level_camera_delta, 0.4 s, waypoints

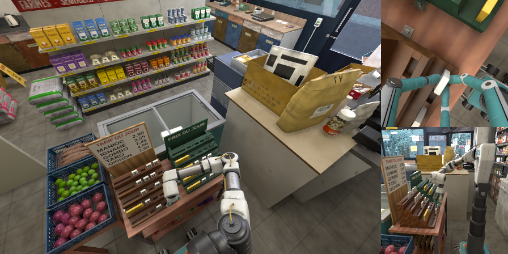R -127 1140 318, -7 99 11, 50 13 -85, 9, tips 0 -13 200, 8 6 201, -8 6 200. Base. Camera 1186, 0 76 65, 100 0 0

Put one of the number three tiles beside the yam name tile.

R508440506499500500491t500517494i489488494m513487493
